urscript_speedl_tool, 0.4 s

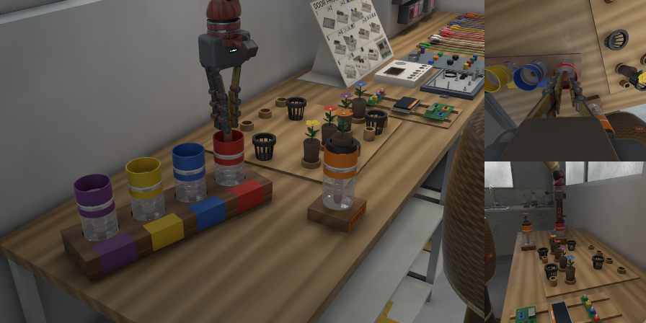R -41 428 988, 0 100 0, 79 0 61, 15. Base. Camera 614, -1 47 88, 100 3 0

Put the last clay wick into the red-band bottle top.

speedl(in_tool([-0.002, 0.001, 0.017, 0.00, 0.00, 0.00]), a=5)
rq_move(232)
set_base([0.000, 0.000, 0.000])
